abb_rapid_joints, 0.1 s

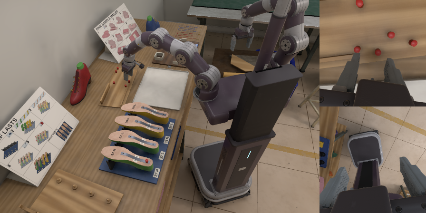R joints -11 -17 31 112 0 54 11, 323 -135 1110, 0 0 -100, 0 -100 0, 94. L joints 41 52 14 65 -4 37 10, 476 560 924, 12 16 -98, 74 -67 -2, 46. Torso joints 743. Base. Camera -734 604 1946, 65 -13 -75, -25 -97 -4
T_ROB_R: MoveAbsJ [-11.4,-16.7,30.6,111.8,0.0,54.2,11.4], vmax, fine, tool0;
T_ROB_R: g_MoveTo 94.0;
T_ROB_L: MoveAbsJ [40.9,52.1,13.8,65.2,-3.8,37.5,9.9], vmax, fine, tool0;
T_ROB_L: g_MoveTo 45.8;
Set_torso [742.7];
Set_base [0.0,0.0,0.0];

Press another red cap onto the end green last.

T_ROB_R: MoveAbsJ [-11.4,-16.7,30.6,111.9,0.0,54.3,11.4], vmax, fine, tool0;
T_ROB_L: MoveAbsJ [39.9,56.2,12.2,60.8,-2.2,39.0,7.2], vmax, fine, tool0;
